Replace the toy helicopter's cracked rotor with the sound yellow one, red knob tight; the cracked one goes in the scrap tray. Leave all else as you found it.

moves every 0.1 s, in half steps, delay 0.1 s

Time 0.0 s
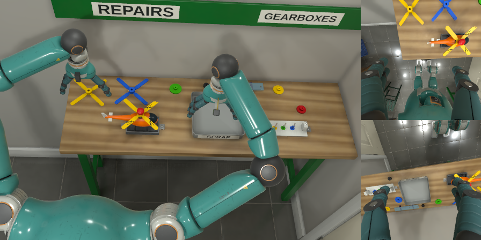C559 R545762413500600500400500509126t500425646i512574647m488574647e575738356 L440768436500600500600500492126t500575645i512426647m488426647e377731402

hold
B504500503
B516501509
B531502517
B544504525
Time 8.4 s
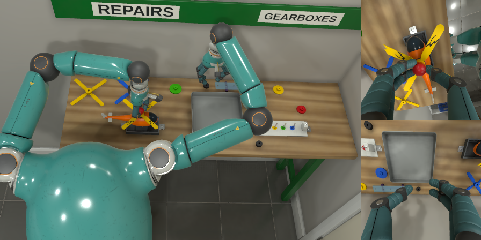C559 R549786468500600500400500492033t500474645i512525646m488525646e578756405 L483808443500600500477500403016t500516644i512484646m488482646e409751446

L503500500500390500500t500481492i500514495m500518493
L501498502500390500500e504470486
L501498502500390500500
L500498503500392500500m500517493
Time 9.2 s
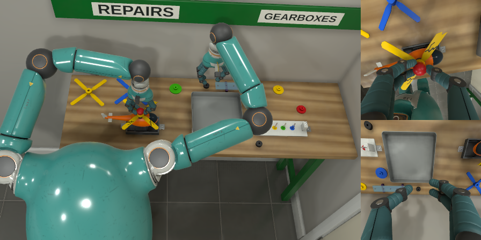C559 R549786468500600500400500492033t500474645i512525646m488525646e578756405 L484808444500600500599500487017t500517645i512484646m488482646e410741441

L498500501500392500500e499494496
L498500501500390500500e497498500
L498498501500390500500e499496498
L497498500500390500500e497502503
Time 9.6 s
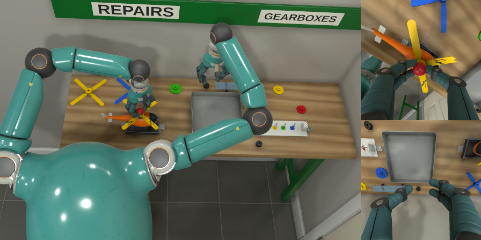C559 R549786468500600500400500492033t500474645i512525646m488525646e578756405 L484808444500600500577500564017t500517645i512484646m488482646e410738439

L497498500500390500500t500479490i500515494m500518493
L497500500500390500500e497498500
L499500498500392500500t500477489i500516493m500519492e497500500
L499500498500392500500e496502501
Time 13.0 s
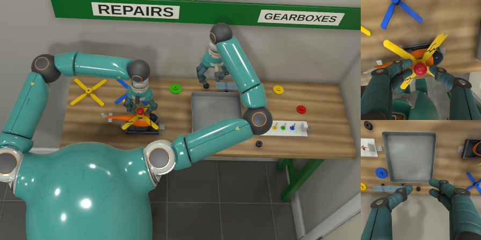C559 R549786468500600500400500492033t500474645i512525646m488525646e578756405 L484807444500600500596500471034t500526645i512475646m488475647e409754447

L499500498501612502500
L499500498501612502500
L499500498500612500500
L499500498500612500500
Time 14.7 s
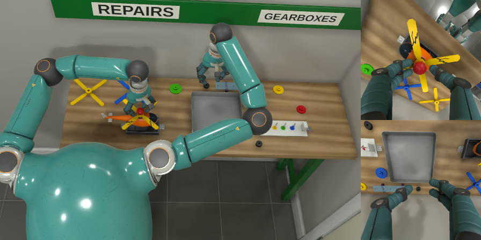C559 R549786468500600500400500492033t500474645i512525646m488525646e578756405 L483808443500600500417500444032t500525645i512476646m488476647e409761449

L500500500500498500500t500497499i500503499m500503499
L500500500500494500500t500488494i500509496m500509496
L500500500500488500500t500477488i500517492m500517492
L502500499500468500500t500472485i500521490m500521490
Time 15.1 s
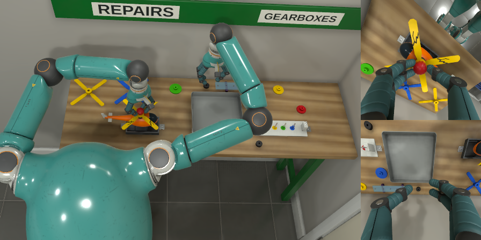C559 R549787468500600500400500492033t500474645i512525646m488525646e578756405 L483808443500600500418500442020t500519645i512482646m488482647e409761449

L502500499500444500500t500474486
L502498499500418500500t500473486i500522491m500522490e499482496
L502498499500400500500
L503498500500392500500
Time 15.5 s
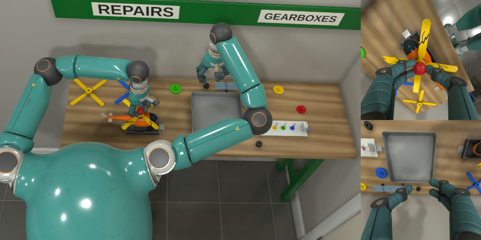C559 R549786468500600500400500492033t500474645i512525646m488525646e578756405 L483808443500600500448500415017t500517644i512483645m488483646e409759448

L501498502499390498500
L501498502499392498500
L501498502500392500500e499478493
L501498502500390500500
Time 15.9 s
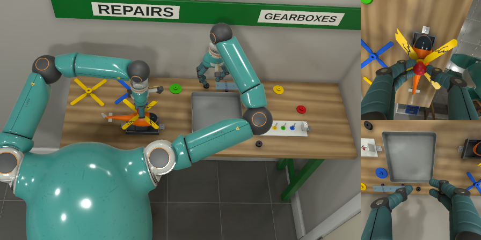C559 R549787468500600500400500492033t500474645i512525646m488525646e578756405 L484808444500600500527500404017t500517644i512483646m488483646e409756447

L501498502499390498500
L501498502499390498500e498476491
L500500503500390500500
L498500501500390500500
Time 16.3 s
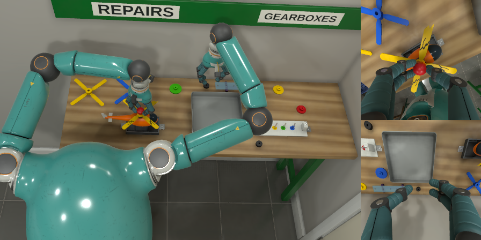C559 R549787468500600500400500492033t500474645i512525646m488525646e578756405 L484808444500600500589500455017t500517644i512483646m488483646e409751445

L498500501499390498500
L500500503499390498500
L498498501500390500500e501470486
L498498501500390500500
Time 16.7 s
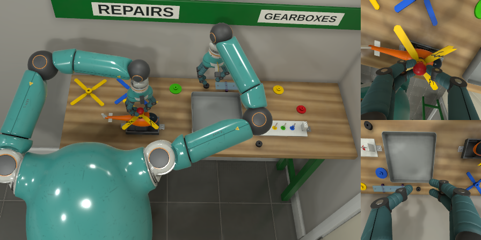C559 R549786468500600500400500492033t500474645i512525646m488525646e578756405 L484808444500600500593500536017t500517644i512483646m488483646e409746444

L498500501500392500500
L497500500500390500500
L497498500499390498500
L497498500499392498500e499482490
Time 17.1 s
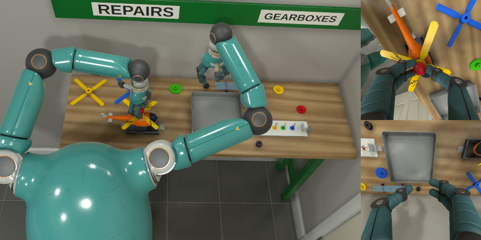C559 R549787468500600500400500492033t500474645i512525646m488525646e578756405 L483808444500600500536500593017t500517644i512483646m488483646e409740440

L497500500500392500500e500490494
L499498498500390500500e497498500
L499498498500390500500
L499500498500390500500
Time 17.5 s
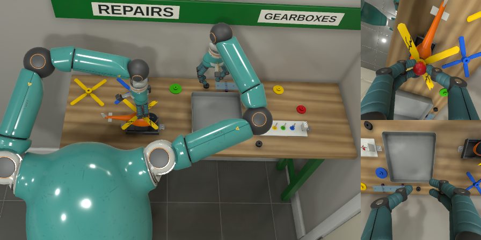C559 R549786468500600500400500492033t500474645i512525646m488525646e578756405 L483808444500600500456500590017t500517644i512483646m488483646e409737439

L500500497500398500500
L500498497500436500500
L499498498500478500500
hold
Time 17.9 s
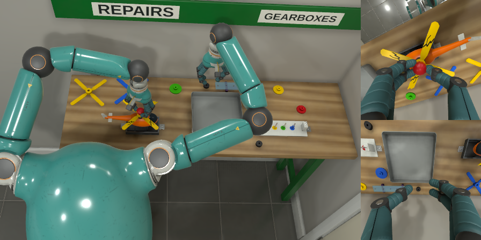C559 R549786468500600500400500492033t500474645i512525646m488525646e578756405 L483807444500600500409500541017t500517644i512483646m488483646e410733436

hold
Lt500479491i500516494m500517494
L500500500500502500500t500493497i500506498m500506498
L500500500500504500500t500501500i500499500m500499500
L500498500500514500500t500502500i500498500m500498500
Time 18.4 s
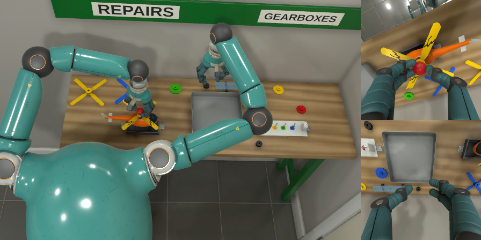C559 R549787468500600500400500492033t500474645i512525646m488525646e578756405 L483807444500600500409500541018t500518644i512483646m488483646e410733436

L500498503500552500500t500502500i500497500m500497500
L500500503501592502500t500503500i500497500m500496500
L500500503501610502500t500505500i500495500m500495500
L501500502500612500500m500496500
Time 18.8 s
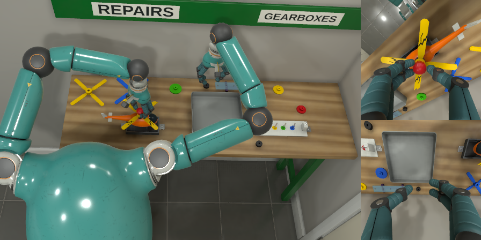C559 R549786468500600500400500492033t500474645i512525646m488525646e578756405 L483807444500600500430500572025t500521645i512479646m488479646e409736438

L503500500500612500500t500503501
L503500500500612500500
L503500500500612500500
L503500500501612502500
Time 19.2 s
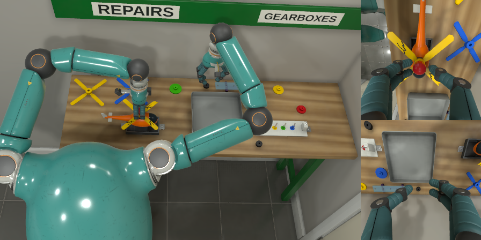C559 R549786468500600500400500492033t500474645i512525646m488525646e578756405 L483807444500600500509500600033t500526645i512475646m488475646e408743442

L503500500501612502500
L503500500500612500500
L502500499500612500500e498518507
L502500499500612500500
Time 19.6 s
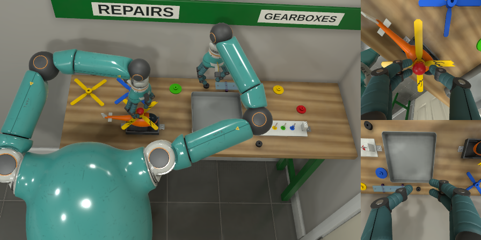C559 R549786468500600500400500492033t500474645i512525646m488525646e578756405 L484807445500600500581500559033t500526646i512475646m488475646e409749445

L500500497500612500500
L500502497500612500500
L500500497502614499500
L502500499502612499500
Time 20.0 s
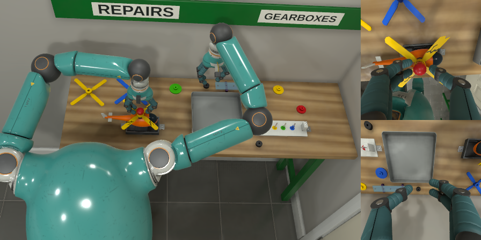C559 R549786468500600500400500492033t500474645i512525646m488525646e578756405 L484807444500600500598500478033t500526646i512475646m488475646e409754446

L499500498501612502500
L499500498501612502500
L499500498500612500500
L499502498500612500500e500510503
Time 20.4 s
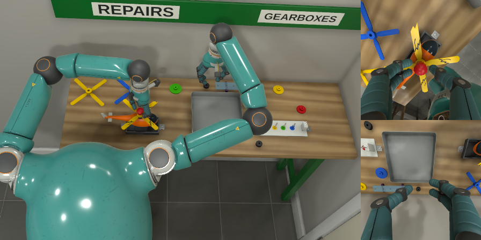C559 R549786468500600500400500492033t500474645i512525646m488525646e578756405 L484807444500600500548500412033t500526646i512475646m488475646e410758448

L497500500500614500500
L497500500501612502500
L497500500501612502500
L497500500500608500500
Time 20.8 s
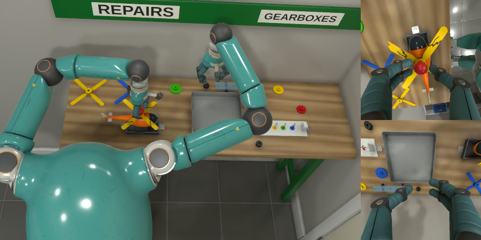C559 R549786468500600500400500492033t500474645i512525646m488525646e578757406 L483807443500600500465500406033t500526646i512475646m488475646e410761448

L497500500500582500500
L500500500500554500500
L500500500500526500500
L500500500500508500500
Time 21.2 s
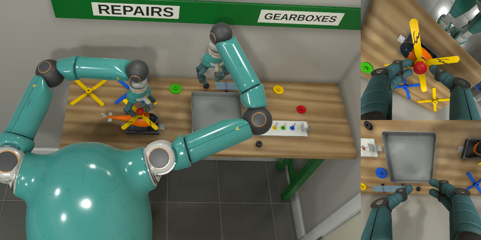C559 R549786468500600500400500492033t500474645i512525646m488525646e578757406 L483807443500600500417500445033t500526646i512475646m488475646e410763449

hold
hold
Lt500496500i500503500m500504500
Lt500488500i500511500m500512500
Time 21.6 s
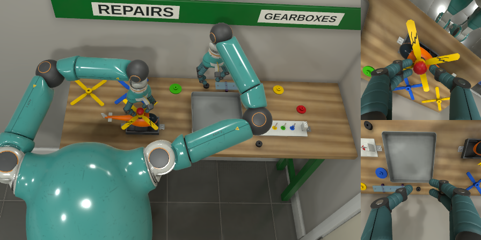C559 R549786468500600500400500492033t500474645i512525646m488525646e578757406 L483807443500600500415500448033t500526646i512475646m488475646e410764449

L499500498500498500500t500488500i500511500
Lt500494500i500510500m500505500
L500500500500496500500t500494497i500504498m500505498
L500502500500488500500t500483492i500512495m500514494
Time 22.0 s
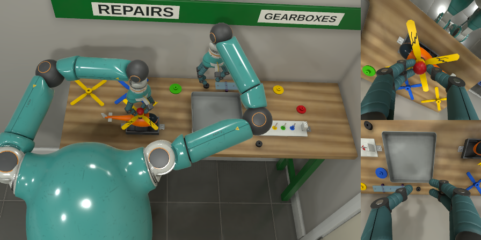C559 R549786468500600500400500492033t500474645i512525646m488525646e578757406 L483807443500600500415500447020t500519647i512481648m488481648e410763449

L500502500500468500500t500475487i500518492m500520491
L500500500500444500500t500479490i500515494m500516493
L502500499500418500500t500479490i500515494m500516493
L503500500500398500500t500479490i500516494m500517493
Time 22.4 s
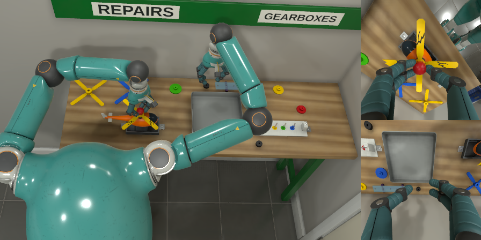C559 R549787468500600500400500492033t500474645i512525646m488525646e578757406 L483807443500600500436500423017t500517645i512482646m488482646e410763449

L503500500497392500500
L503500500499390498500
L501500502500388500500e496478495
L501500502500390500500
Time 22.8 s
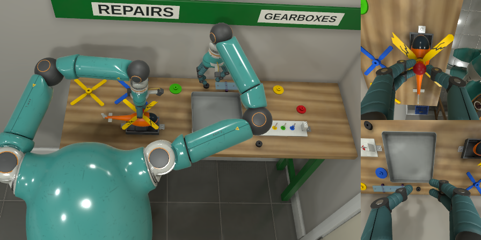C559 R549786468500600500400500492033t500474645i512525646m488525646e578757406 L484807443500600500513500401017t500517645i512482646m488482646e410760448

L501500502500390500500t500477489i500517493m500518493
L501500502499390498500
L500500503499390498500
L500500503500390500500
